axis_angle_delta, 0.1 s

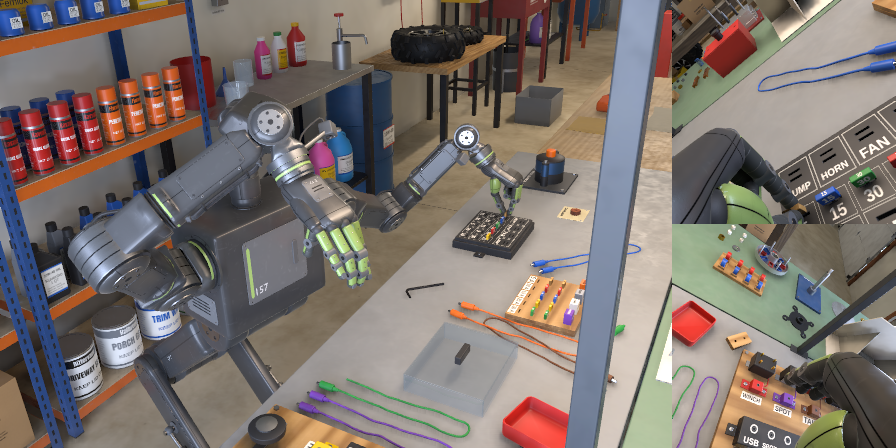R 420 -142 1185, 0 0 -100, 100 0 0, 96, tips 15 -12 123, 21 106 124, 4 106 125, -13 107 122, -28 104 102. L 232 684 914, 8 2 -100, -95 -29 -8, 0, tips 15 -38 124, 17 -53 126, 6 -45 63, -10 -43 56, -22 -42 51. Base. Camera 1055 -758 1676, -64 63 -44, 72 69 -5

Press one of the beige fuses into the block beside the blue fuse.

right position: 0.0 0.0 0.0; rotation: 0.88 0.48 -0.01 0.1
left position: 0.0 0.1 -0.3; rotation: -0.10 -0.72 0.69 0.4; thumb: 0.1 -1.1 -0.4; index: 0.1 1.0 -0.4; middle: 0.0 0.1 0.0; ring: 0.0 0.1 0.0; little: 0.1 0.0 0.0
base: 0.0 0.0 0.0
